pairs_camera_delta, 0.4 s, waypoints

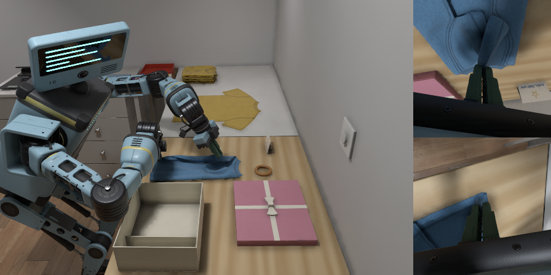R -193 79 1389, 6 48 88, 1 -88 48, 4. L 45 62 1320, 48 76 43, 38 -62 69, 4. Base. Camera 1581, -4 -87 -50

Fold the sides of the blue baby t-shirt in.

R: position x=+0 y=+10 z=-2 rotation rx=+2.8 ry=+0.0 rz=-0.3 grip=+1 | L: position x=+1 y=+35 z=-1 rotation rx=+3.1 ry=+3.7 rz=+5.4 grip=-1 | base forward=+0 left=+0 turn_left=+0.0
